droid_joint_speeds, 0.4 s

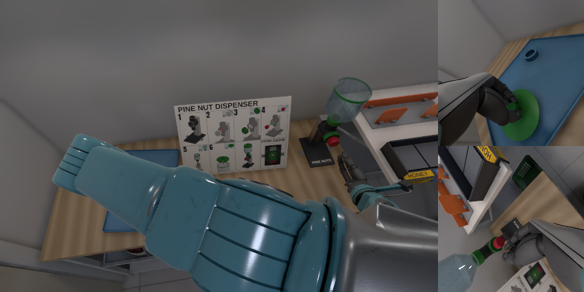R joints 32 15 -85 86 -28 -54 -117, 463 28 189, 85 53 8, 23 -22 -95, 5, tips 15 37 125, 21 57 126, 4 56 125. L joints 20 72 -92 83 25 -53 161, 146 598 34, 0 0 -100, 16 -99 0, 17, tips 15 -29 124, 21 -59 126, 4 -63 125. Torso joints 549. Base. Camera -25 243 836, 50 23 -84, 37 -93 -3

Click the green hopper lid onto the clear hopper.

[0.00, 0.00, 0.00, 0.00, 0.00, 0.00, 0.00, 0.95, 0.000, 0.000, 0.000, 0.000, 0.000, 0.000, 0.000, 0.000, 0.000, 0.00, 0.02, 0.00, 0.03, 0.00, -0.01, 0.00, 1.00, 0.004, -0.033, -0.010, -0.002, 0.020, -0.005, -0.001, 0.013, -0.006, 0.000, 0.000, 0.000, 0.000]
